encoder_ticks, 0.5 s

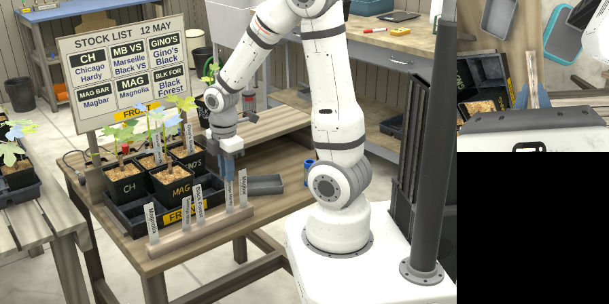R joints 44 4 138 -1 37 -71, 295 -227 157, 1 -2 -100, -47 88 -2, 19. Torso joints 481. Base. Camera 353 946 822, -5 -89 -45, -99 9 -7
2544,2090,3619,2037,2470,1244,19,481,0,0,2048

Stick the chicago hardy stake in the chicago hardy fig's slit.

2546,2112,3628,2036,2439,1243,0,481,0,0,2048
